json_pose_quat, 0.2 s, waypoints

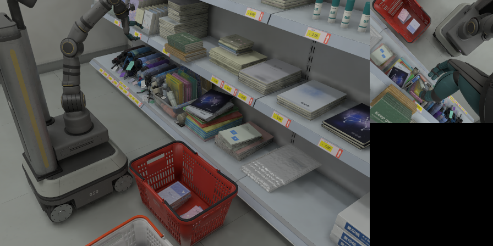R 430 -52 815, 86 -1 -50, -50 1 -86, 40, tips 12 13 104, 17 66 105, 4 66 105. Base. Camera -369 -1490 1378, 50 66 -56, 80 -60 0
{"arm": {"position": [0.430, -0.052, 0.815], "rotation": [0.350, -0.608, 0.617, -0.356], "gripper": 0.040, "thumb": [0.012, 0.013, 0.104], "index": [0.017, 0.066, 0.105], "middle": [0.004, 0.066, 0.105]}, "base": [0.000, 0.000, 0.000]}

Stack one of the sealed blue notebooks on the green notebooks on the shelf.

{"arm": {"position": [0.429, -0.052, 0.815]}, "base": [-0.048, -0.014, 0.006]}
